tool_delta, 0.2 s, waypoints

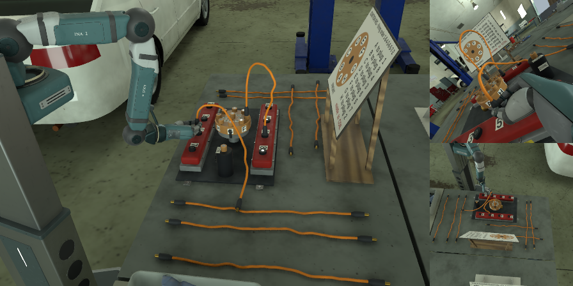R -119 699 1208, 48 21 85, 85 12 -51, 3, tips 15 34 124, 16 58 125, 7 45 63. Base. Camera 1660, -4 55 84, 100 7 0

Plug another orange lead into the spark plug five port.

R500500500500500500497t506531486i505468483m500500500
